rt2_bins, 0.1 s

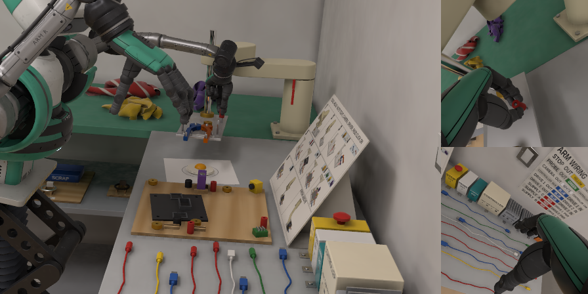R 396 -472 388, 0 0 -100, 100 0 0, 96, tips 15 -12 123, 21 106 124, 4 106 125, -13 107 122, -28 104 102. L 471 555 127, 0 0 -100, 17 -99 0, 6, tips 14 -34 124, 23 -55 125, 6 -56 124, -10 -43 56, -22 -42 51. Base. Camera 566 -1638 713, -4 95 -31, 99 7 8

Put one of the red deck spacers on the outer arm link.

0 128 128 128 128 128 128 0 128 128 128 128 128 128 128 128 128 128 128 128 128 128 128 127 127 126 128 128 128 255 128 128 128 128 128 128 128 128 128 128 128 128 128 128 128 128 128 128
